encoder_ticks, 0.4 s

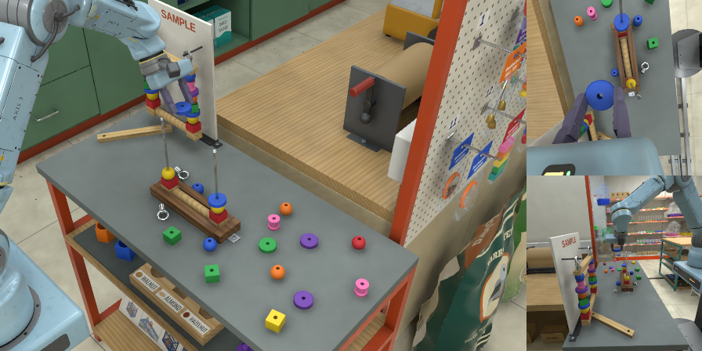R joints -19 37 2 88 -55 82 -79, 591 98 252, 1 -50 -87, -100 -2 -1, 38. Torso joints 576. Camera -66 -765 963, 57 51 -65, 68 -73 2
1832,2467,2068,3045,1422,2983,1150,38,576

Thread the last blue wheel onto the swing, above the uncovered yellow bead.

1797,2441,2074,3061,1423,3019,1169,0,576
